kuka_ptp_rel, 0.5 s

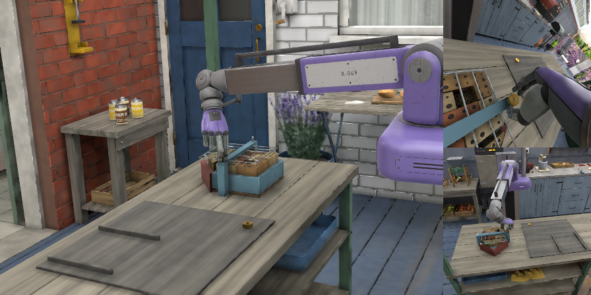R joints 17 82 237 25 -109 -137, 662 -115 127, 1 1 -100, -53 85 0, 34, tips 15 23 122, 24 72 123, 7 72 123, -8 31 78, -18 32 70. Torso joints 710. Base. Camera -116 1520 674, 41 -87 -28, -91 -42 -5

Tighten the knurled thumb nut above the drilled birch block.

PTP_REL {A1 -0.82, A2 -0.04, A3 4.9, A4 -2.67, A5 -1.75, A6 -4.86}
GRIP(33.2)
